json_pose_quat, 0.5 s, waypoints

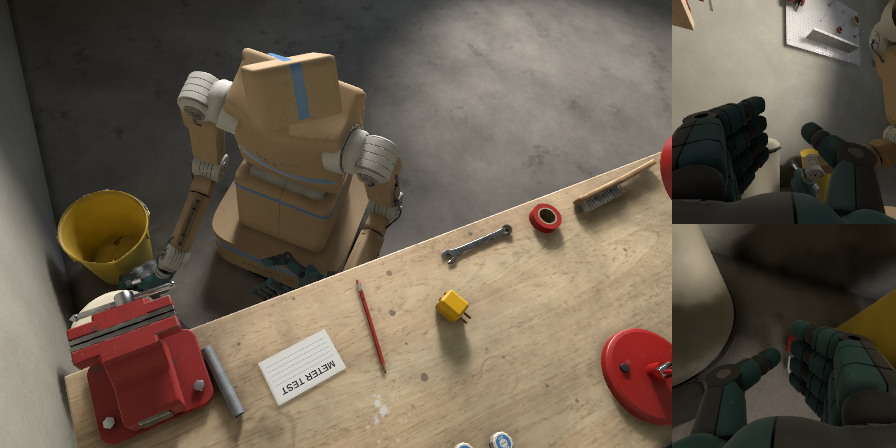R 514 -378 79, 38 -47 -80, -58 -79 19, 13, tips 0 -19 178, 43 20 182, 14 20 182, -14 20 182, -43 20 182. L 417 75 457, 31 -84 44, -94 -34 0, 50, tips 0 39 180, 43 -36 184, 14 -36 184, -14 -36 184, -43 -36 184. Camera 916 290 1707, -51 -7 -86, -34 93 13
{"right": {"position": [0.514, -0.378, 0.079], "rotation": [0.182, 0.909, -0.268, 0.261], "gripper": 0.013, "thumb": [0.000, -0.019, 0.178], "index": [0.043, 0.020, 0.182], "middle": [0.014, 0.020, 0.182], "ring": [-0.014, 0.020, 0.182], "little": [-0.043, 0.020, 0.182]}, "left": {"position": [0.417, 0.075, 0.457], "rotation": [0.486, 0.431, -0.303, 0.697], "gripper": 0.050, "thumb": [0.000, 0.039, 0.180], "index": [0.043, -0.036, 0.184], "middle": [0.014, -0.036, 0.184], "ring": [-0.014, -0.036, 0.184], "little": [-0.043, -0.036, 0.184]}}

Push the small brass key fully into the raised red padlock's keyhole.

{"right": {"position": [0.522, -0.393, 0.062], "rotation": [0.184, 0.907, -0.270, 0.265], "gripper": 0.020, "thumb": [0.000, -0.024, 0.180], "index": [0.043, 0.021, 0.183], "middle": [0.014, 0.021, 0.183], "ring": [-0.014, 0.021, 0.183], "little": [-0.043, 0.021, 0.183]}, "left": {"thumb": [0.000, 0.039, 0.181], "index": [0.043, -0.037, 0.184], "middle": [0.014, -0.037, 0.184], "ring": [-0.014, -0.037, 0.184], "little": [-0.043, -0.037, 0.184]}}
